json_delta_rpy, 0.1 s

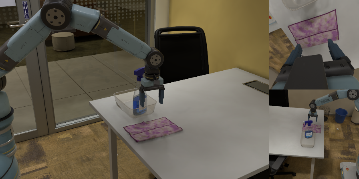R 832 -345 884, 0 0 -100, 99 -16 0, 85. Camera 159 -1396 1498, 44 80 -40, 87 -49 0

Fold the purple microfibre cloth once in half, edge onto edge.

{"arm": {"position": {"x": 0.2, "y": 9.1, "z": -18.6}, "rotation": {"roll": 0.0, "pitch": 0.0, "yaw": 1.0}}}
